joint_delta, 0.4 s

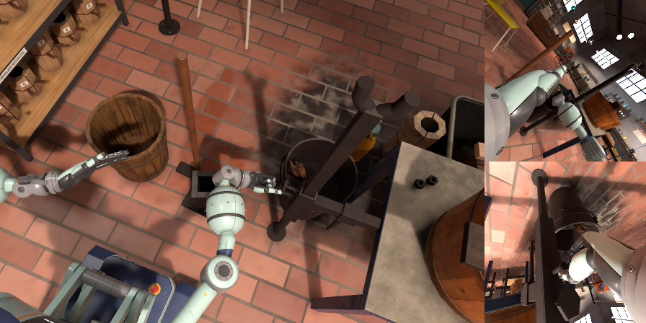R joints 73 22 -78 48 12 -87 -45, 719 -415 572, 6 -100 4, 55 0 -84, 4, tips 15 35 124, 16 64 125, 7 43 71, -10 40 63. L joints 98 64 -102 130 144 9 37, 469 47 801, -10 -100 0, -99 10 3, 28, tips 55 -104 75, 26 -140 101, 5 -154 102, -18 -145 97. Torso joints 14. Camera 291 -354 1719, 39 8 -92, 36 -93 7

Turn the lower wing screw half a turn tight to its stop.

R491522480548449510644496t503527488i505473488m500500495r500501495 L502500500500501500500501t500500500i501498497m500500500r500500500 T499
